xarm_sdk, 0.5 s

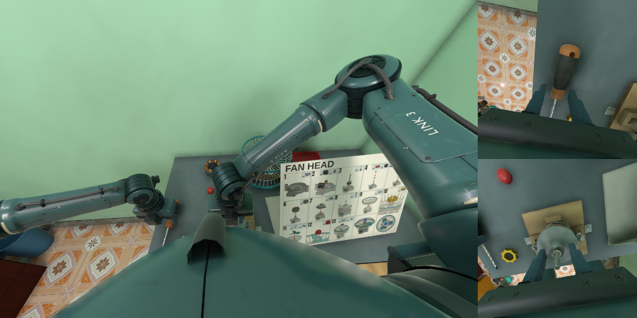R 295 -17 889, 0 0 -100, -7 -100 0, 43. L 355 207 813, 0 0 -100, -14 -99 0, 42. Base. Head -8 48. Camera 107 -11 1371, 66 -9 -74, -14 -99 0
right.set_servo_cartesian([295.2, -16.7, 888.9, -179.9, 0.0, -4.0])
right.set_gripper_position(336)
left.set_servo_cartesian([354.8, 206.6, 812.6, 179.7, -0.1, -8.3])
left.set_gripper_position(327)
base.move(0.0, 0.0, 0.0)
head.move(-8.1, 47.9)

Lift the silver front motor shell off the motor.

right.set_servo_cartesian([294.7, -16.3, 877.3, -179.8, 0.0, -4.0])
left.set_servo_cartesian([353.9, 206.7, 834.2, 179.8, 0.0, -8.3])
base.move(-0.1, 0.0, 0.0)
